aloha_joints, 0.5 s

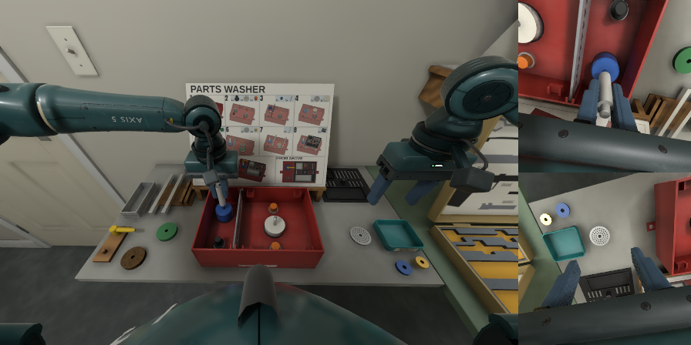R joints 118 69 -101 128 106 -96 59, 340 -271 203, 1 -1 -100, 1 100 -1, 67. L joints 107 33 -106 109 -79 79 -108, 416 101 133, 0 -1 -100, 2 100 -1, 16. Torso joints 363. Base. Head 0 42. Camera 113 0 478, 74 0 -67, 0 -100 0
[1.862, 0.570, -1.842, 1.900, -1.372, 1.385, -1.880, 0.14, 2.058, 1.205, -1.769, 2.227, 1.850, -1.678, 1.031, 0.61, 0.363, 0.000, 0.000, 0.000, 0.000, 0.734]

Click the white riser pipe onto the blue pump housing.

[1.846, 0.568, -1.877, 1.904, -1.397, 1.347, -1.878, 0.00, 2.056, 1.205, -1.771, 2.228, 1.847, -1.676, 1.032, 0.61, 0.364, 0.000, 0.000, 0.000, 0.000, 0.734]
